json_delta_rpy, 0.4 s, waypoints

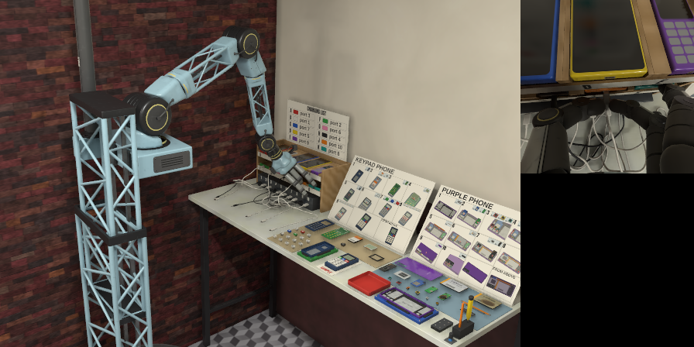R 837 110 107, 60 -8 -80, -10 -99 3, 4, tips 0 -15 157, 30 95 176, 0 12 162, -30 95 176. Camera -784 -1840 1063, 55 76 -34, 81 -58 1

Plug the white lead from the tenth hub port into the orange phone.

{"arm": {"position": {"x": 8.6, "y": -0.6, "z": -0.1}, "rotation": {"roll": -0.2, "pitch": -0.1, "yaw": 1.2}, "grip": 0.00, "thumb": {"thumb_x": 0.0, "thumb_y": 14.6, "thumb_z": -9.1}, "index": {"index_x": 0.0, "index_y": 0.3, "index_z": -0.2}, "middle": {"middle_x": 0.0, "middle_y": -25.3, "middle_z": -17.2}, "ring": {"ring_x": 0.0, "ring_y": -1.3, "ring_z": 0.3}}}
